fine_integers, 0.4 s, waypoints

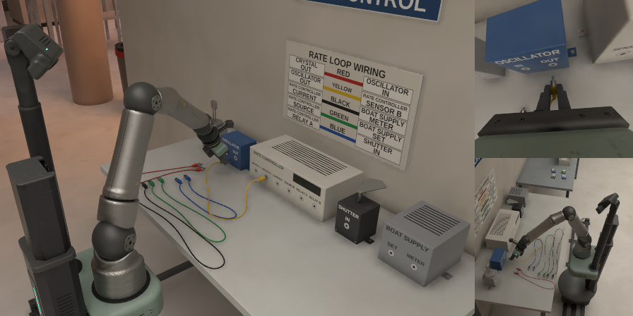R 590 262 53, 50 16 -85, -1 -98 -18, 12. Base. Camera -281 -996 846, 53 71 -46, 80 -60 0
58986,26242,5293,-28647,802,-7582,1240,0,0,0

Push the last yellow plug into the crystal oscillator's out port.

61016,26067,5382,-28630,858,-7564,0,-3,-4,0
